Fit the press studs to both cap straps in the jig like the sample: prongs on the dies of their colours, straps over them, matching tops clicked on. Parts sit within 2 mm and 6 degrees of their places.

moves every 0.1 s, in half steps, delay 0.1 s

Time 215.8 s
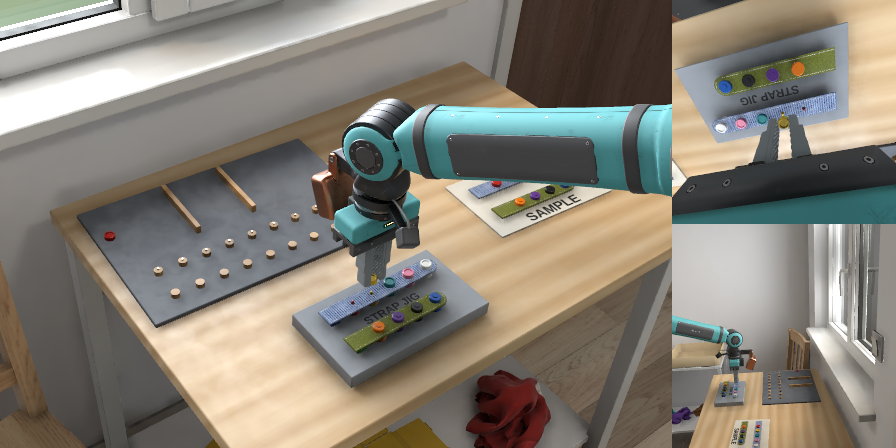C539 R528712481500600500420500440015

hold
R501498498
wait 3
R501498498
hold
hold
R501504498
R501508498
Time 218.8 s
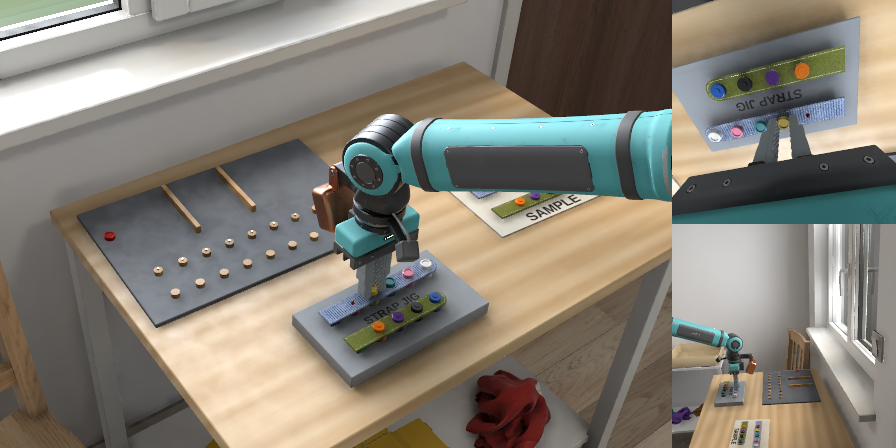C539 R528717481500600500420500440015

hold
R501498498
R501500498500500500510
R501502498500500500509
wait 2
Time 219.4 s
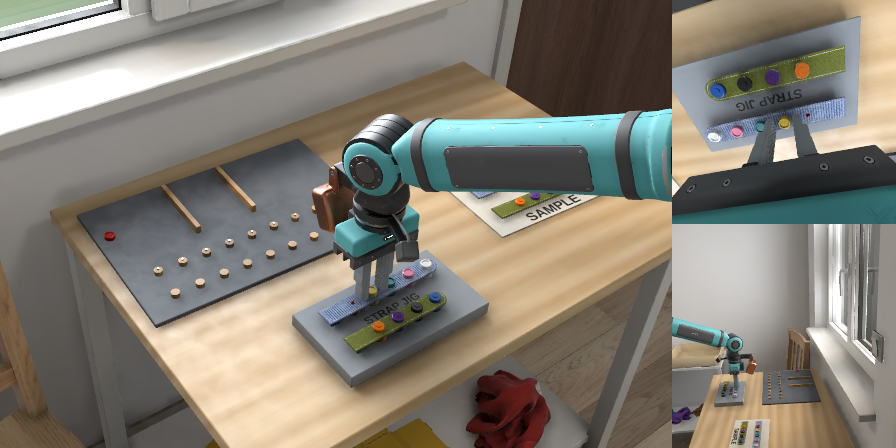C539 R528717480500600500420500440024

R501496498
R501490498
R503482500499500502500
R511482506495500506500
R519484512493500512500
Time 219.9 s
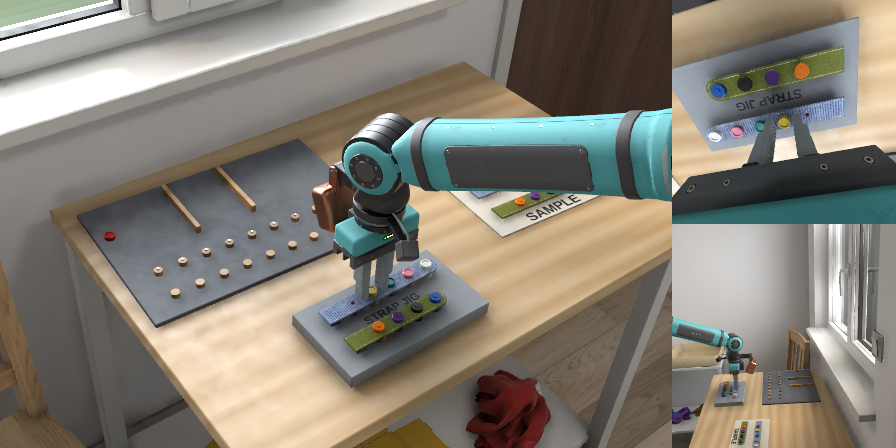C539 R528716480500600500420500440024

R522494514493500512500
R519500512493500510500
R512510507
R506516502498500503500
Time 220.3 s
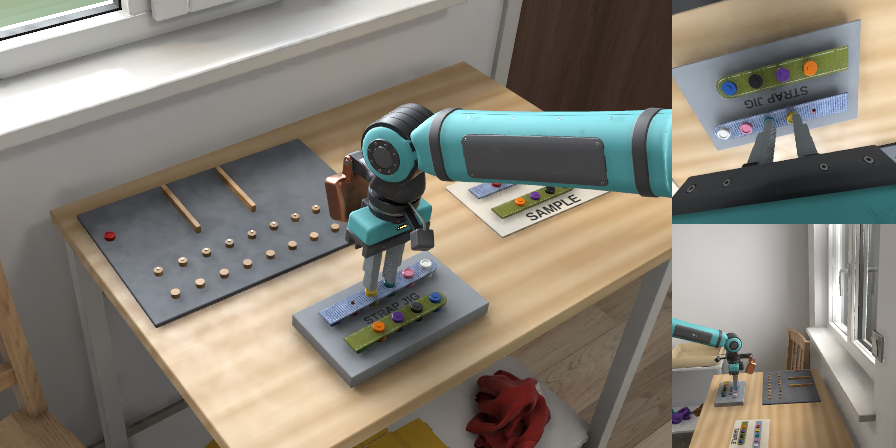C539 R531715483494600495420492440024

R503520500
R501522498
R501530498
R501536498501500498500
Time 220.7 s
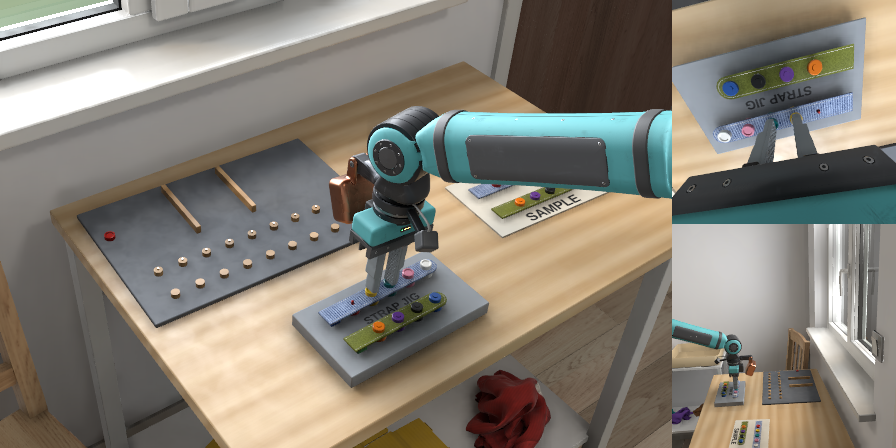C539 R532716483493600495420491440024

R501536498501500496500
R501536498501500496500
R501536498501500496500
R500536500501500496500
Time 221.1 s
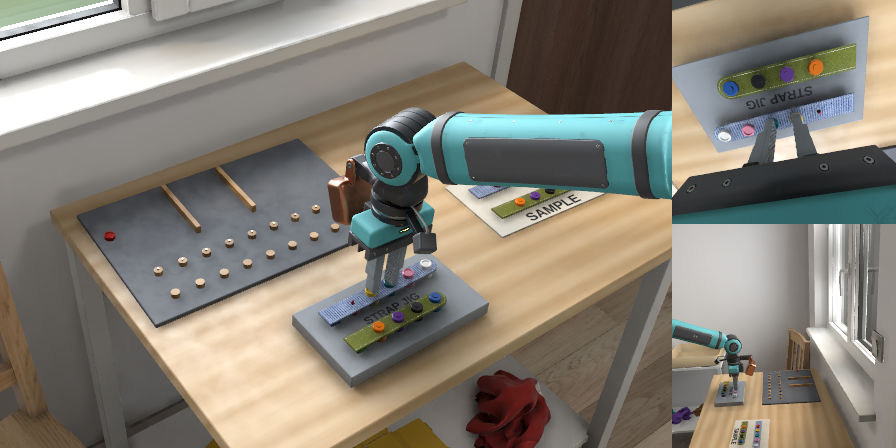C539 R532716483495600497420494440023

R500536500501500496500
R500536500501500496500
R500536500504500495500
R500536500504500495500
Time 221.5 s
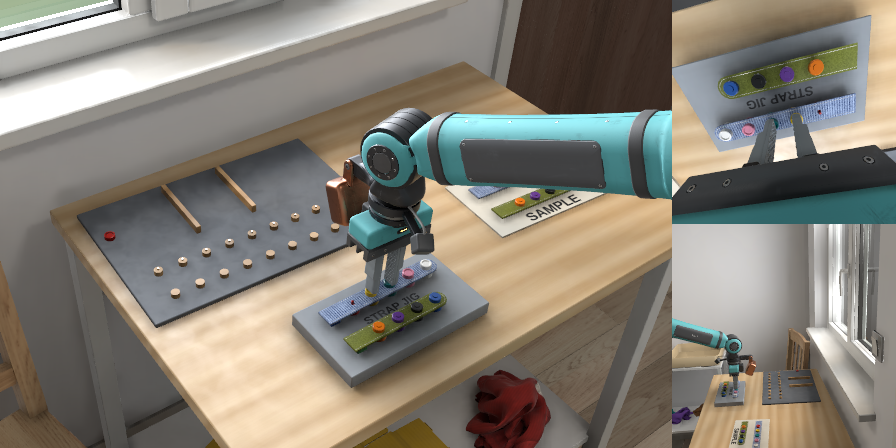C539 R532716483497600498420496440023

R500536500505500494500
R500534500502500494500
R500534500502500494500
R500532500504500495500
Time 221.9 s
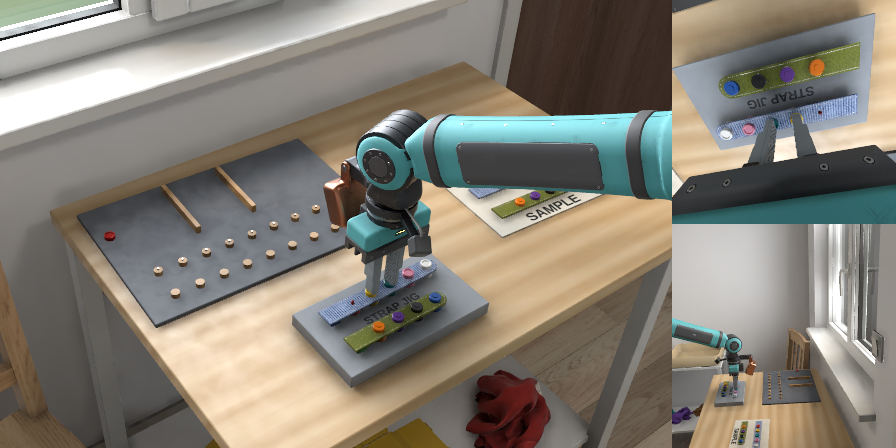C539 R532717483499600500420500440023

R500522500502500497500
R500508500501500498500
R498498499500500500500
R496488495
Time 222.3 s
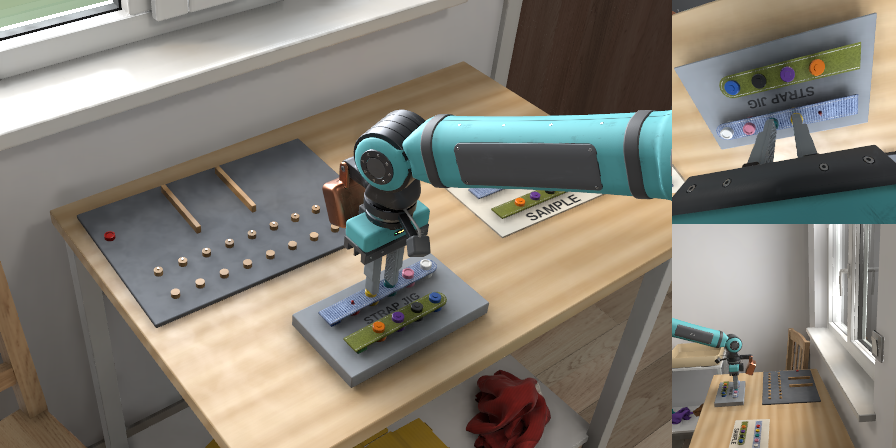C539 R532716483500600500420500440024

R487486488499500502500
R479488482
R480492483
hold
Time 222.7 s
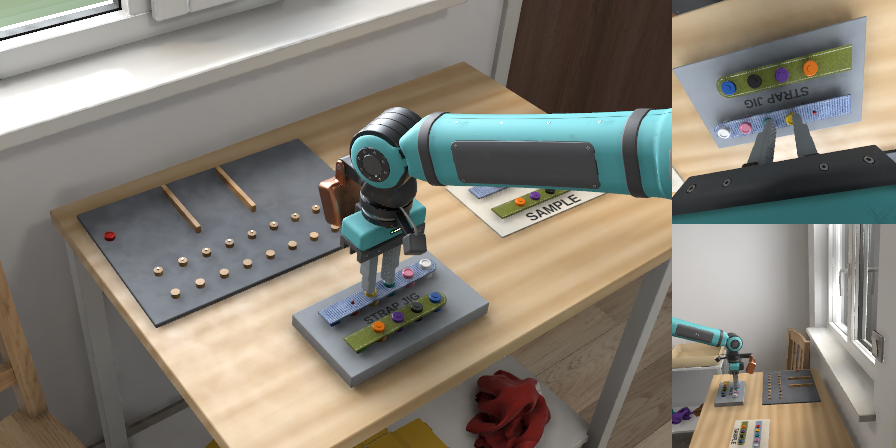C539 R529715481500600500420500440024

hold
hold
hold
R500504500
R500510500
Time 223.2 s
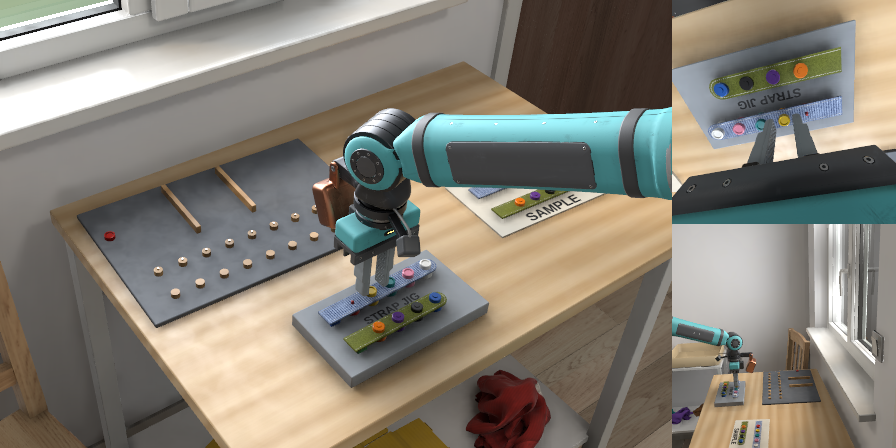C539 R528715480500600500420500440024

R500514500
R500512500
hold
hold
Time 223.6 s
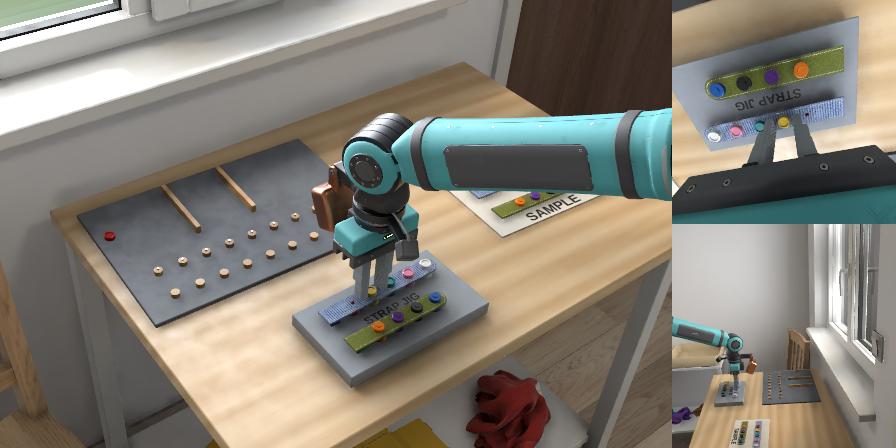C539 R528717481500600500420500440024

hold
R503500500500500500476
hold
hold
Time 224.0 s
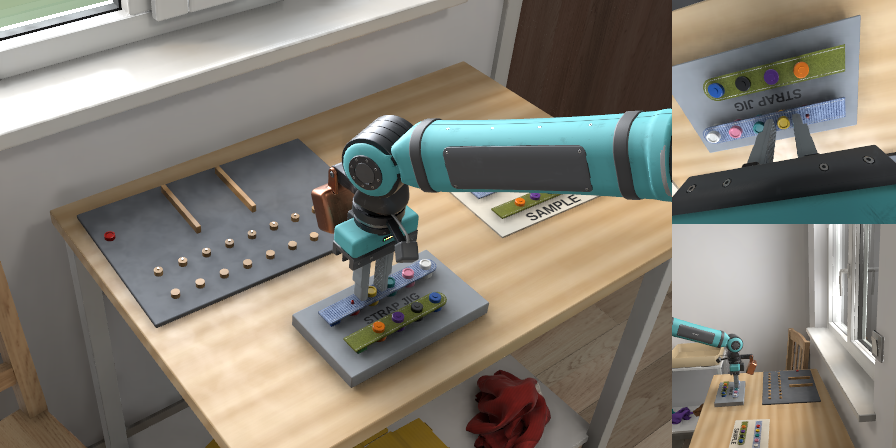C539 R528718481500600500420500440015

R501498498
R501496498
R502494497
R504492498
hold
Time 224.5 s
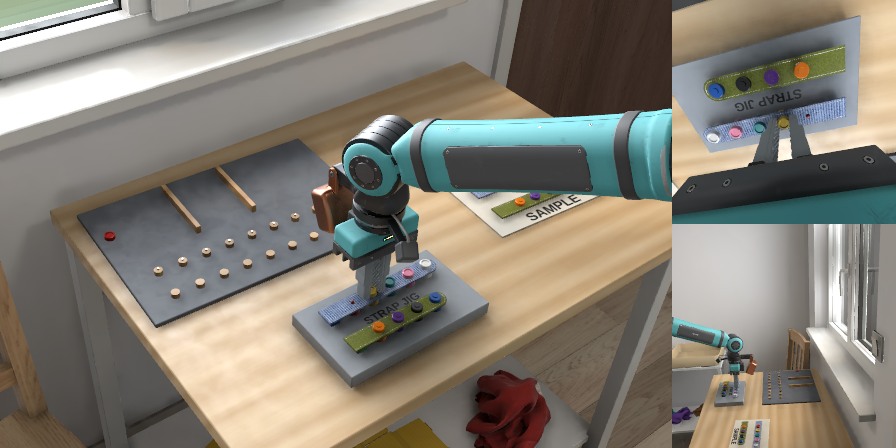C539 R528717480500600500420500440015

hold
hold
hold
hold
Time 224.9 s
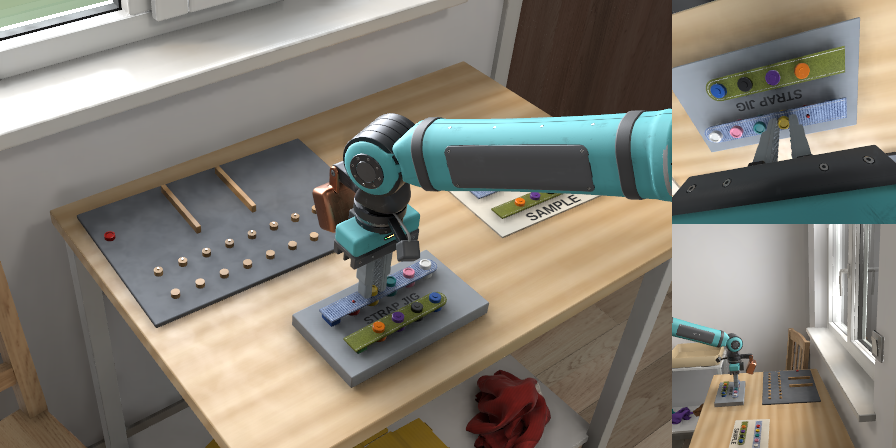C539 R528717480500600500420500440015

hold
R501502498
R501504498
R501504498
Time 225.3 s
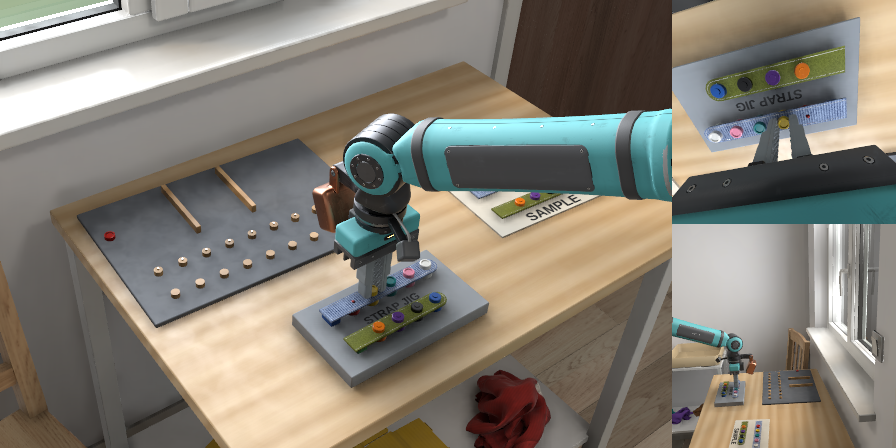C539 R528717480500600500420500440015

R501502498502500501510
R501500498502500501507
hold
R502498501500500500500
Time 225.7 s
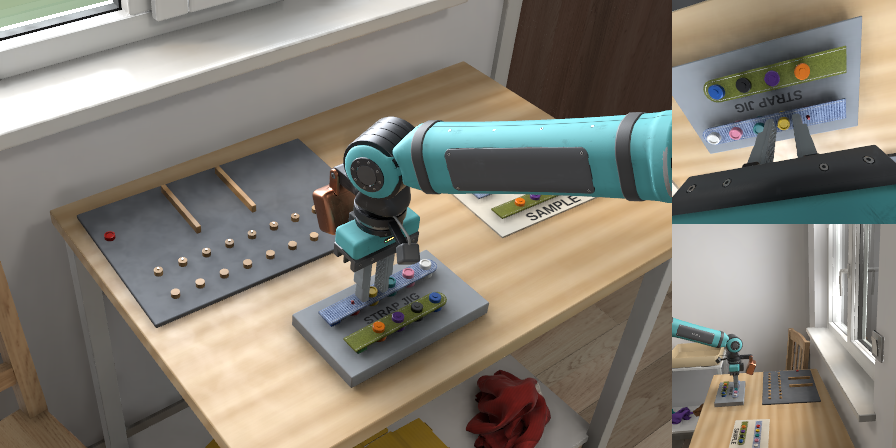C539 R528718480499600500420500440022

R502496501
R502486501
R498476499
R489460502
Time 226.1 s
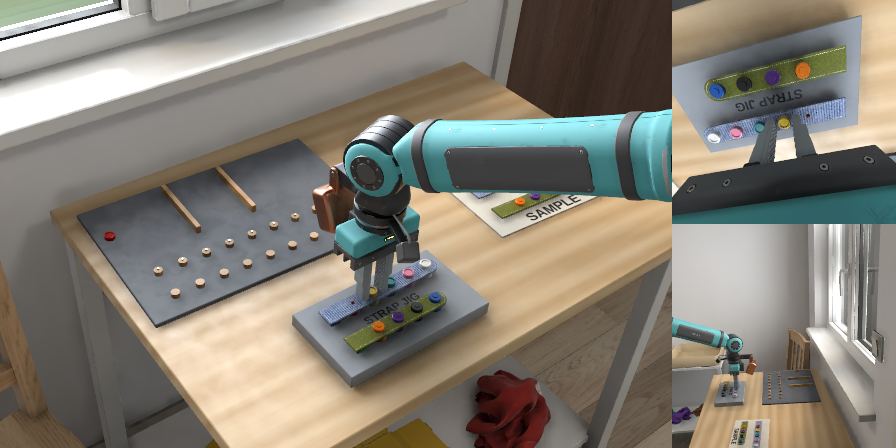C539 R528716481500600500420500440022

R474450508
R443450520500506500500
R414460528500512500500
R389474535500522500500
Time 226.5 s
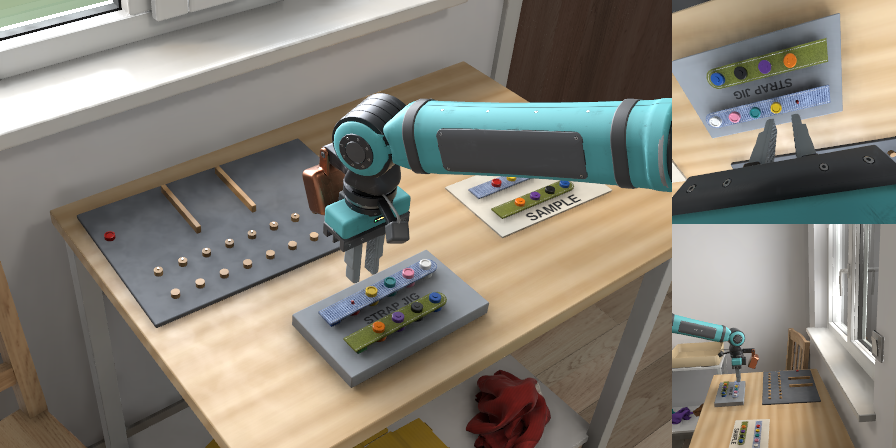C539 R523709482500600500419500441022

R379484539500528500503
R375492540500532500500
R374494543500534500500
R373498541500534500500
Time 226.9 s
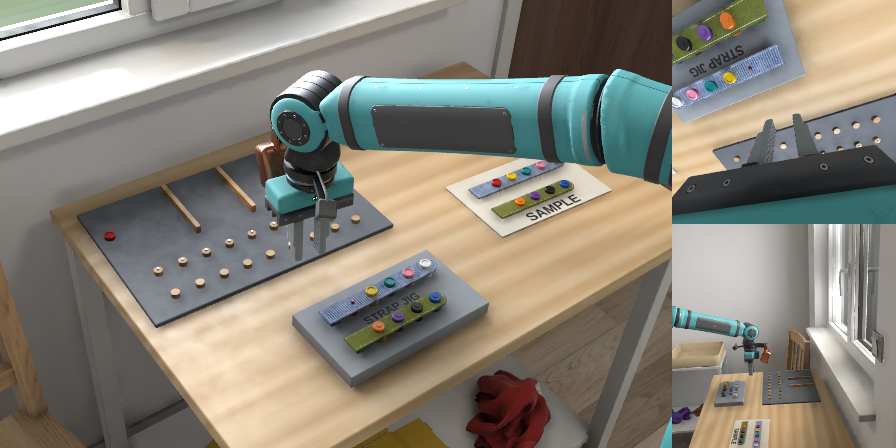C539 R500707490500600500410500457025

R374498542500536500500
R375498541501536503500
R374498542501536503500
R373498542501534502500
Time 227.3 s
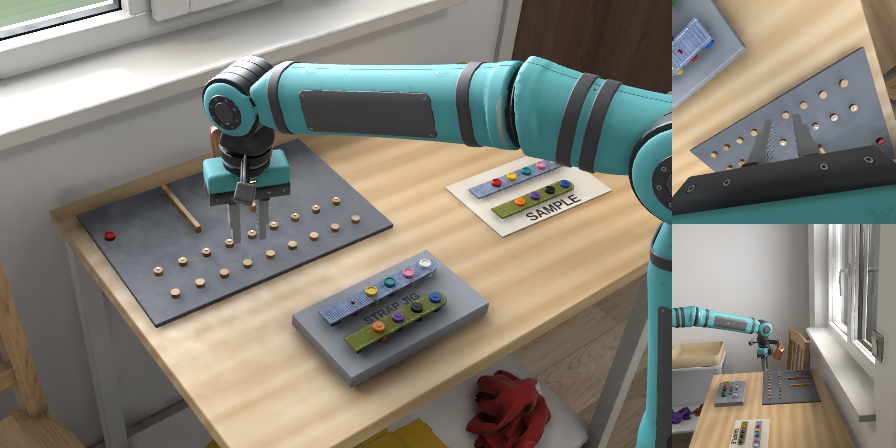C539 R479707497500600500403500477025

R373498541500534500500
R374500541500534500500
R375500543500534500500
R376506543500534502500
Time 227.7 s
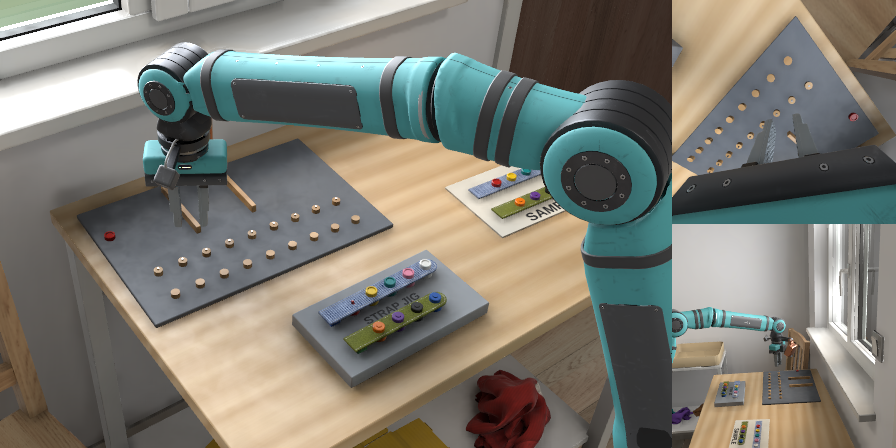C539 R457707504501600500400501496025

R376510541500534502500
R382522539500536502500
R392532535500536502500
R415544528500536500500
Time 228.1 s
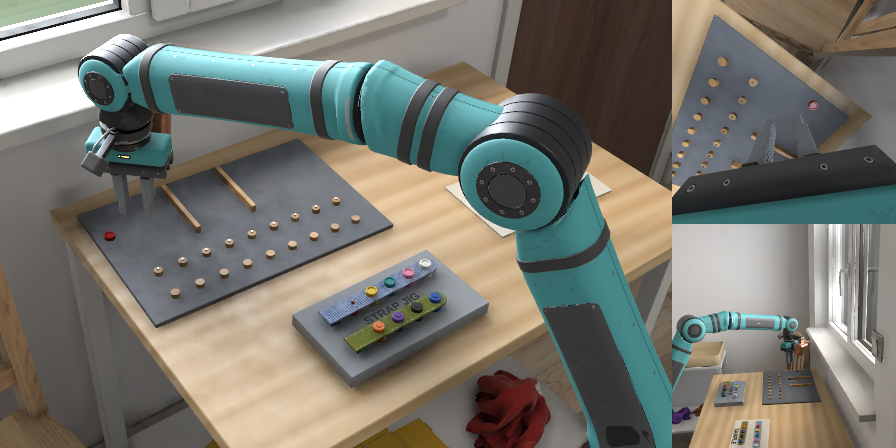C539 R437710511500600500401500517025

R439548521500534500500
R466542512500528502500
R483532507501522502500
R497518503501514502500
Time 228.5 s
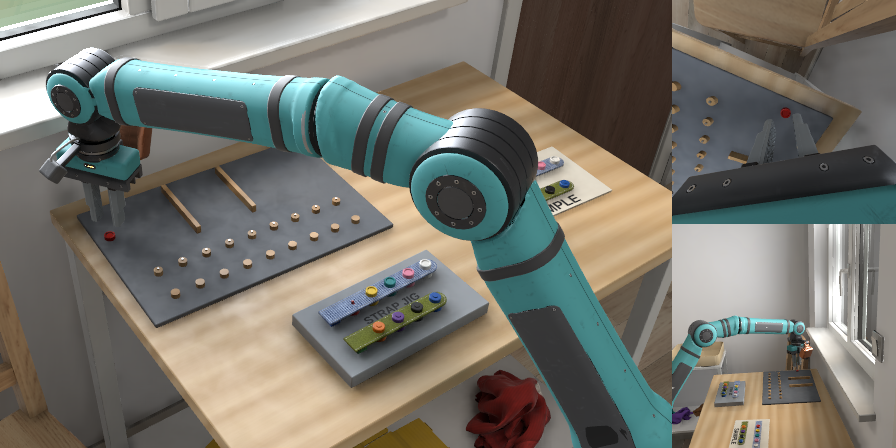C539 R428718514500600500406500534025

hold
hold
hold
hold
hold
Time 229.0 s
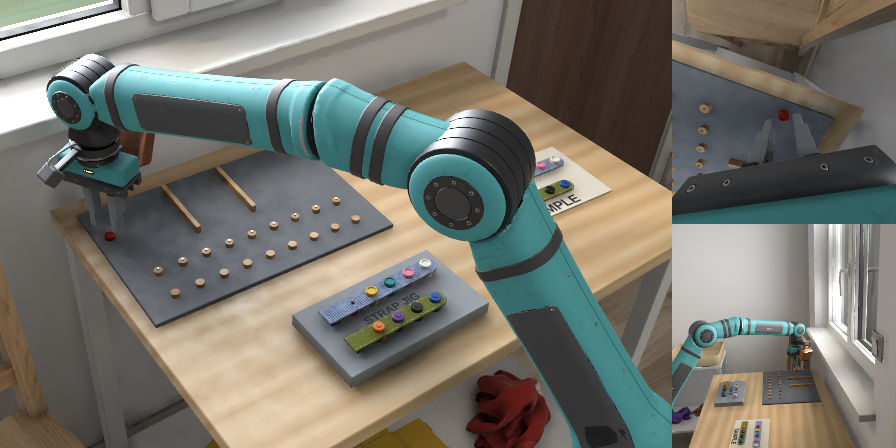C539 R428719514500600500407500537025

hold
hold
R503496501
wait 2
R502506499
R502514499
R502522499
R502524499
R502522499
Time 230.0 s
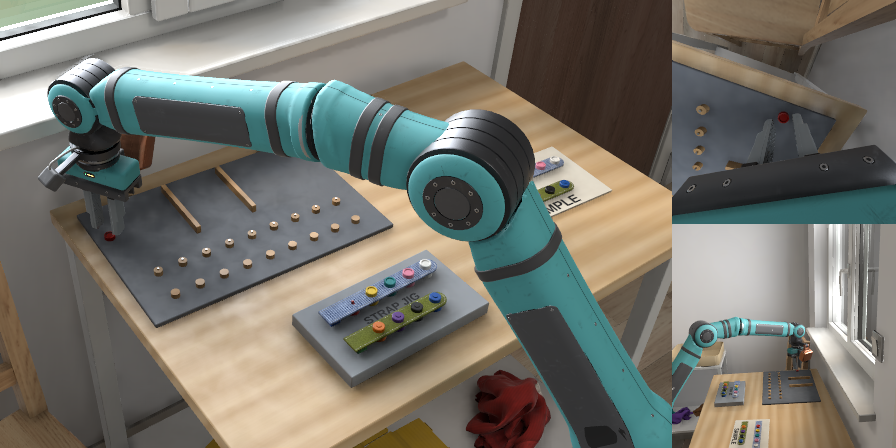C539 R428722514500600500407500537025

R502516499
R502508499
R503502501
hold
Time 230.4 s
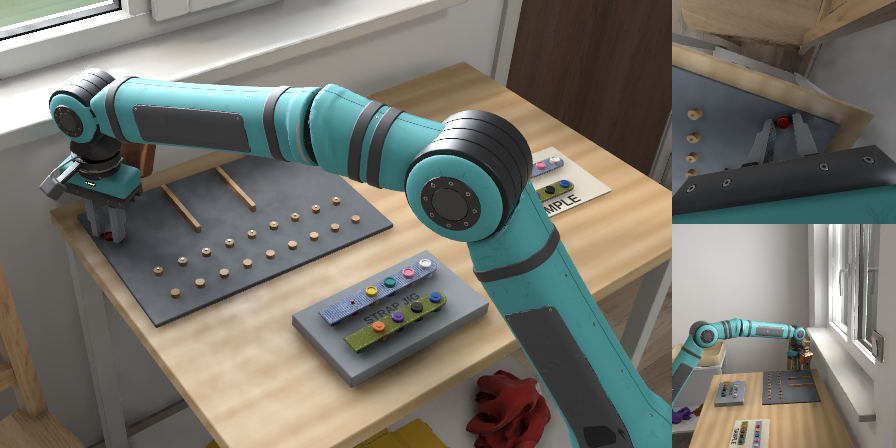C539 R428725514500600500407500537025

hold
hold
R502496499500500500475
hold
hold
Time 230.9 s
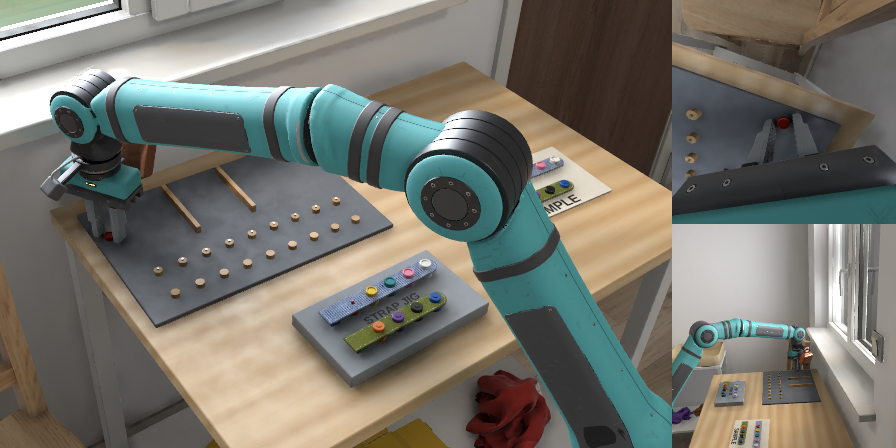C539 R428725514500600500407500537016

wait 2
R502486499
R504472499
R507450497
R517432493500498500500
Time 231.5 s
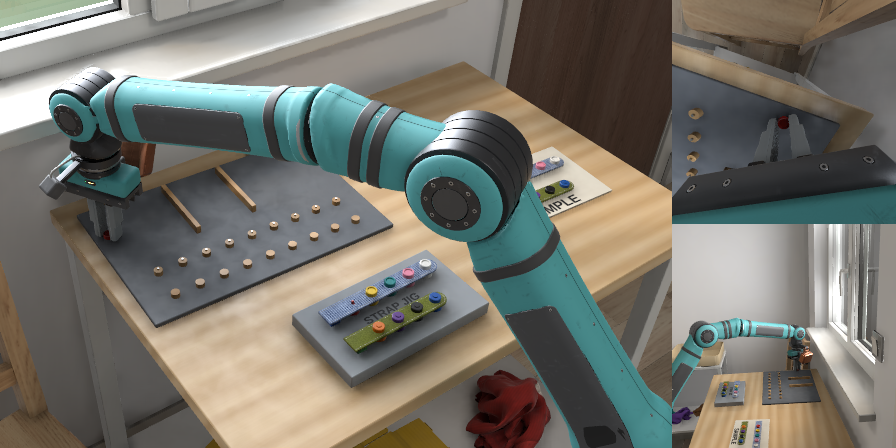C539 R428723514500600500407500537015

R543422483500494500500
R573422472500486500500
R604438458500478500500
R623454452500468500500
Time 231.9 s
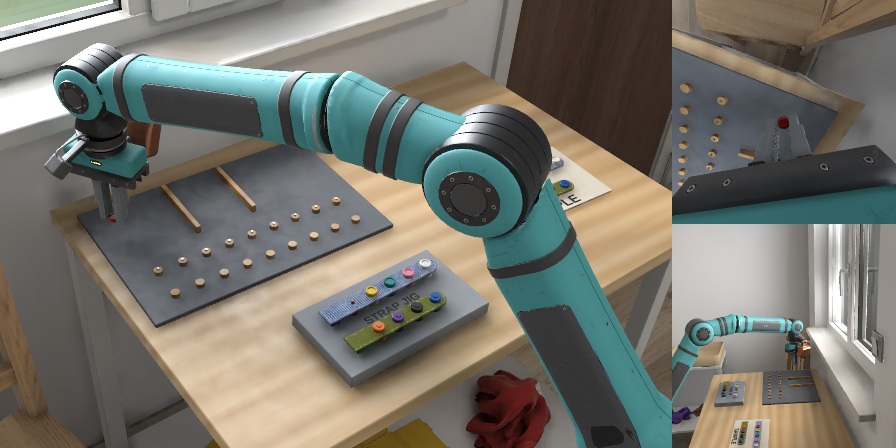C539 R434713512500600500406500534015

R630476448500464500500
R634488445500462500500
R635494443500462498500
R635496443500462498500
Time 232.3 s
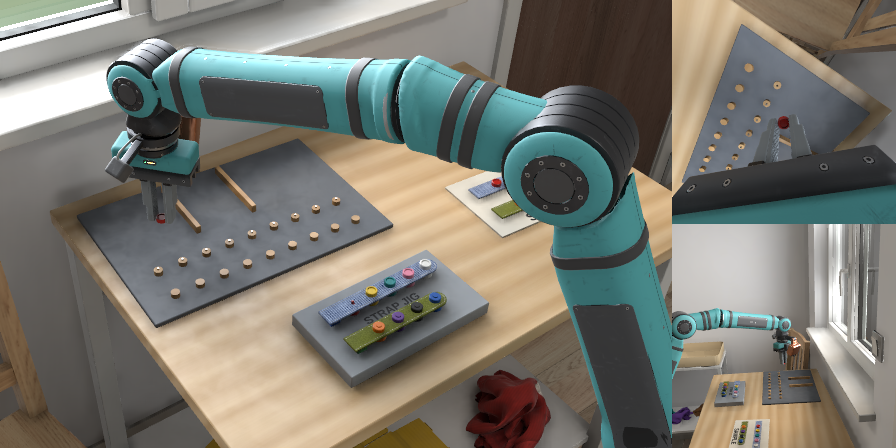C539 R457707502499600500401499512015

R635496445500460498500
R636498444500460500500
R637496444500462500500
R637496444500462500500
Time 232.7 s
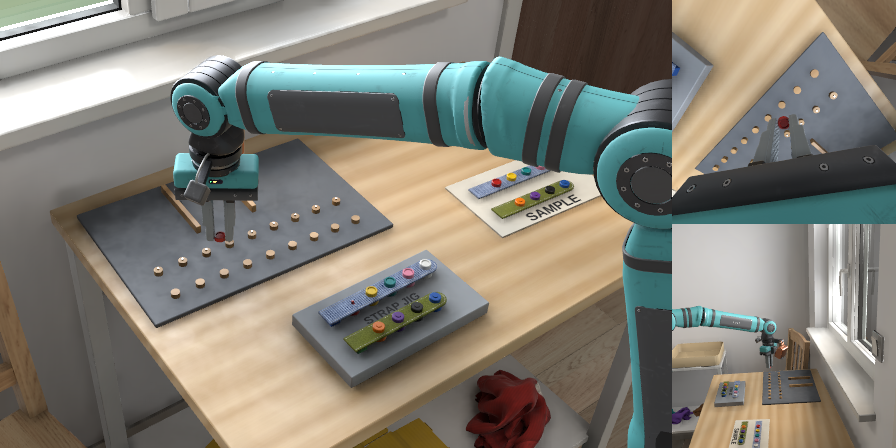C539 R479707493500600500401500490015

R634498445500462500500
R634502446500462500500
R628504447500462500500
R622508450501462498500
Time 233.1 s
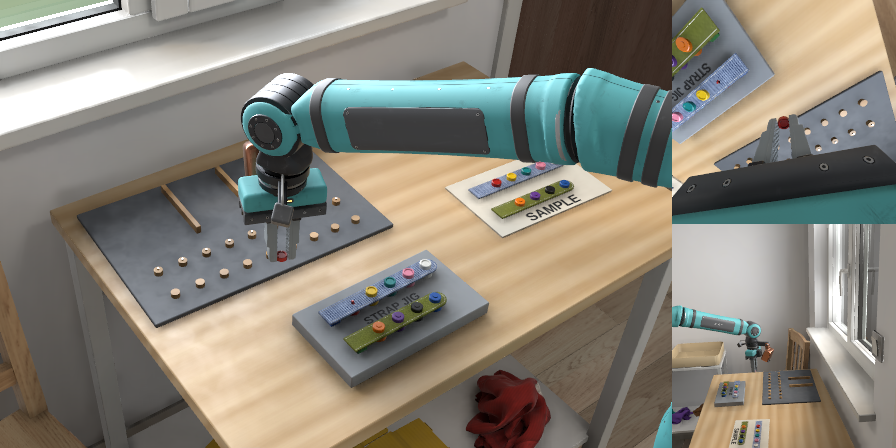C539 R501707484499600500405499468015

R606512456499460497500
R586518463499462497500
R559520476498468499500
R536520486500476500500
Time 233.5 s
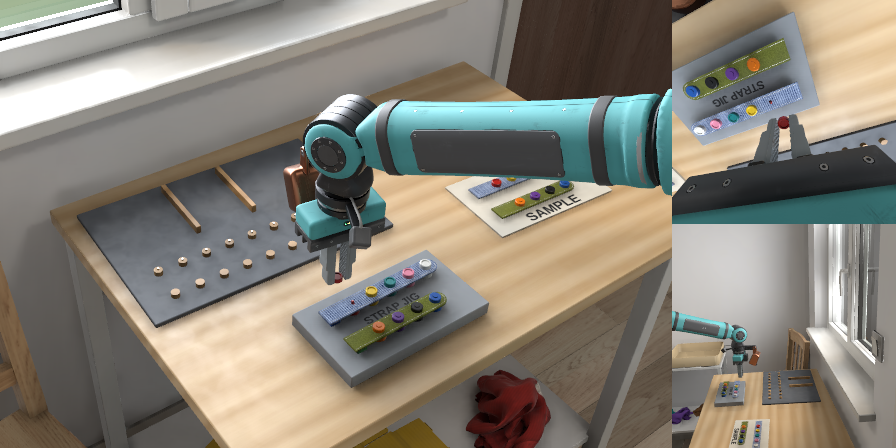C539 R518710477500600500415500448015

R516514494500484500500
hold
hold
hold
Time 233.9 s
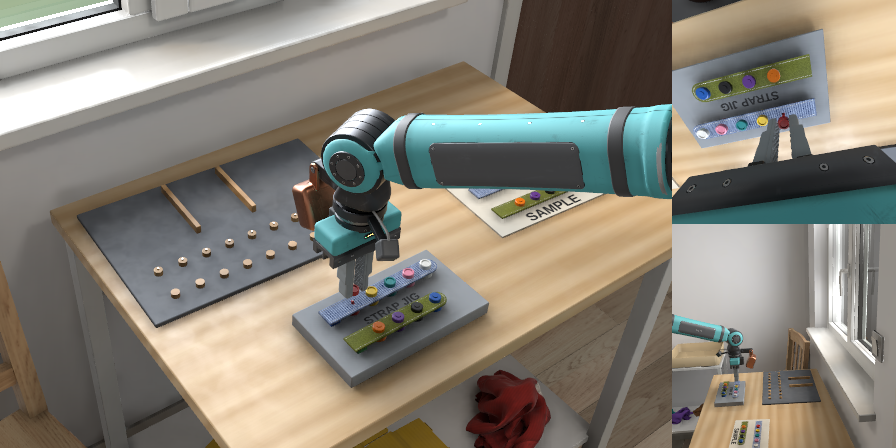C539 R521712475500600500420500440015

R503496500
hold
R503500500
R501506498
R501512498
R501520498
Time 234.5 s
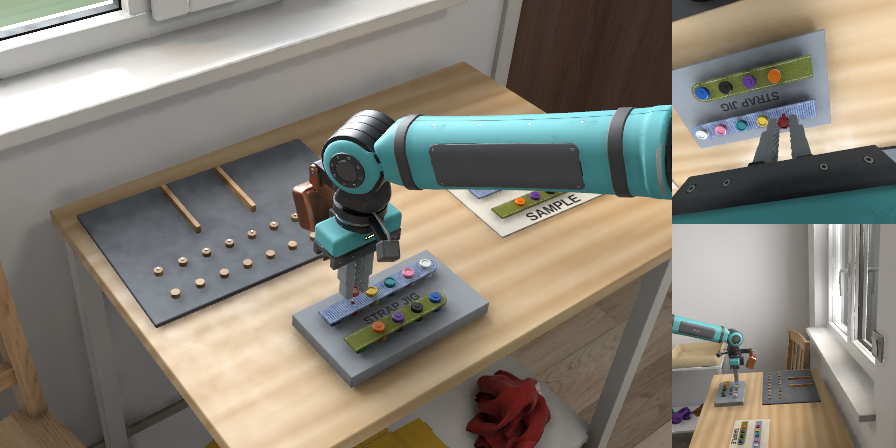C539 R521713475500600500420500440015

R503520500
R502518501
R502516501
R501516498
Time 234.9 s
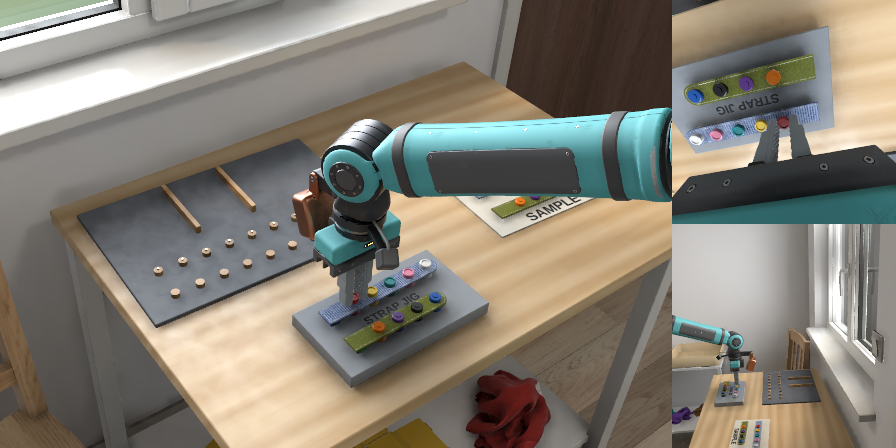C539 R522716476500600500420500440015

R501518498
R501518498
R501522498
hold
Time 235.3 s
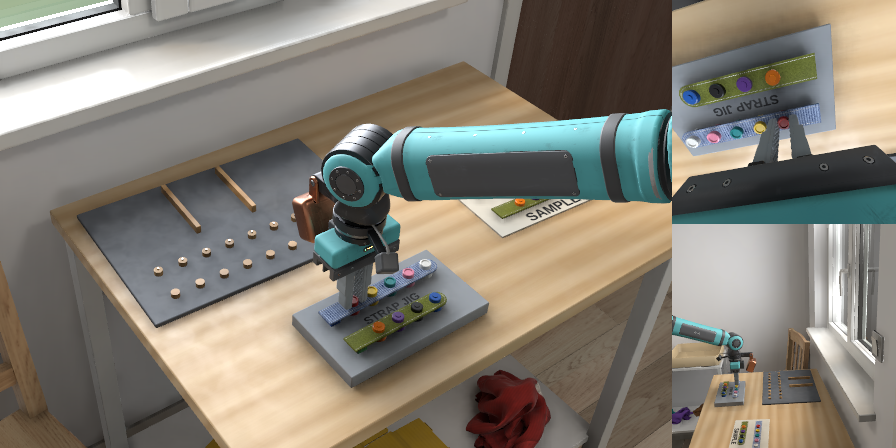C539 R521718476500600500420500440015

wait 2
R501512498
R501502498
R501496498
R501490498
hold
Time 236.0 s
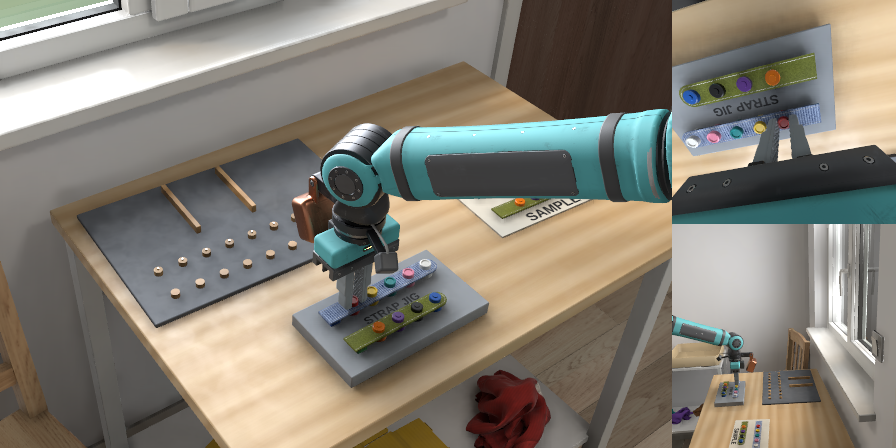C539 R521717476500600500420500440015

hold
hold
hold
R501500498
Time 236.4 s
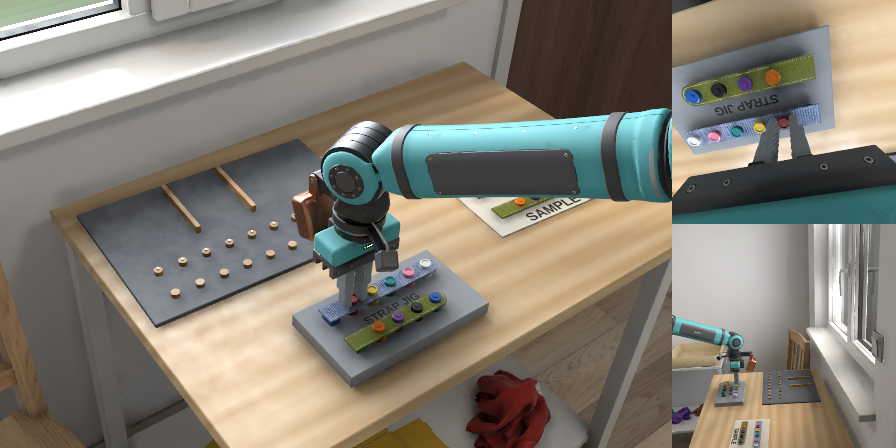C539 R521717475500600500420500440015

R501502498
R501504498
R502502501500500500510
R502500501500500500507
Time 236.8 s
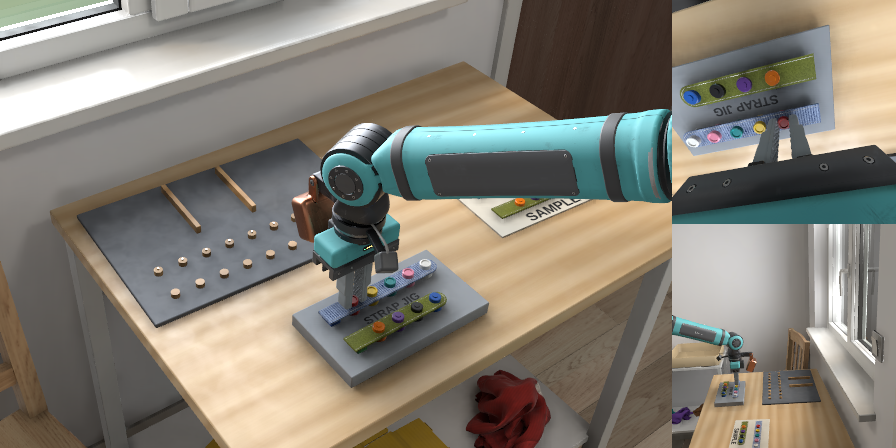C539 R521717475500600500420500440019

hold
hold
R501496498
R501488498
R501478498
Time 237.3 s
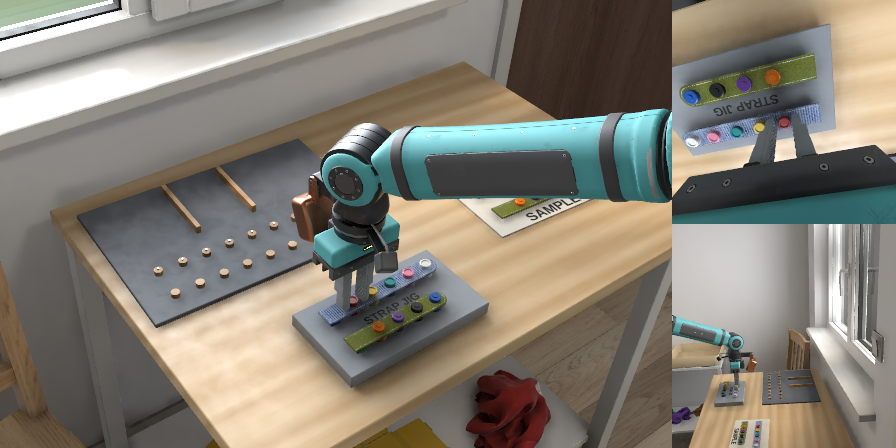C539 R521717476500600500420500440022

R503460500
R503444500500500500540
R501424498500500500540
R501412498500500500540
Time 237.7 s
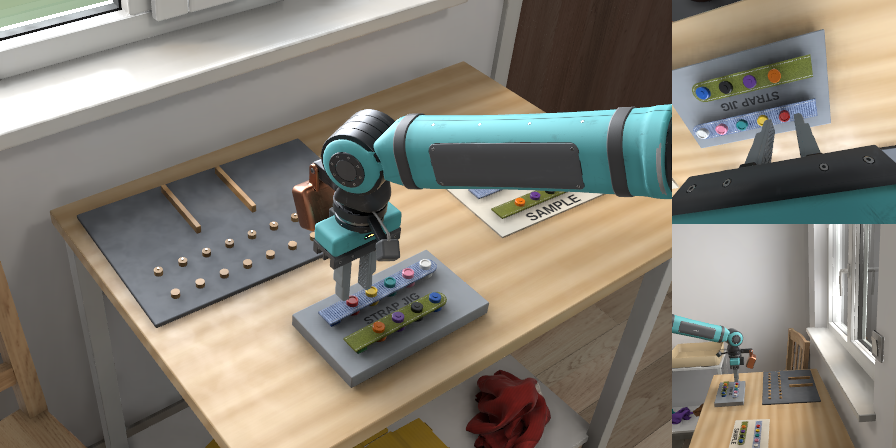C539 R522711476500600500420500440039

R501414498500500500520
R500424500
R498444499
R498464499
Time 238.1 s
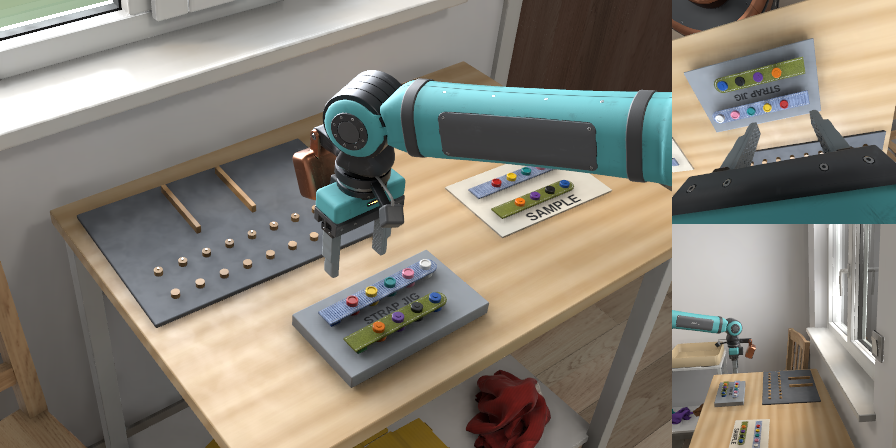C539 R521697475500600500420500440070

R500480497
hold
hold
hold
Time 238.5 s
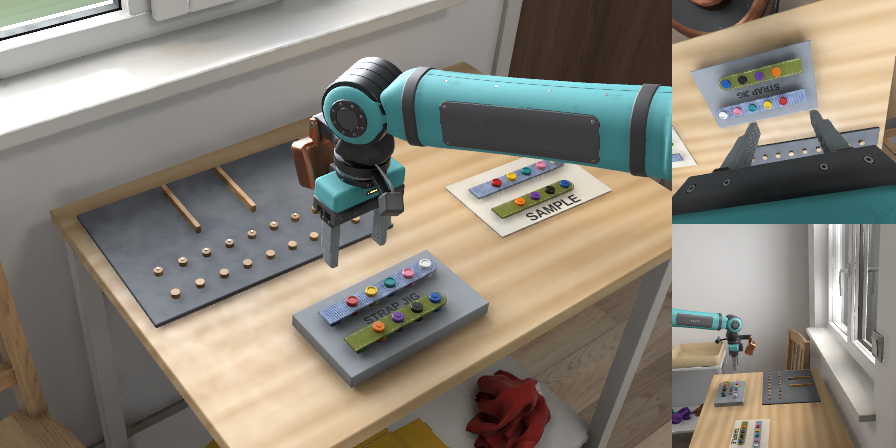C539 R521694475500600500420500440070

hold
hold
hold
hold
R501500498
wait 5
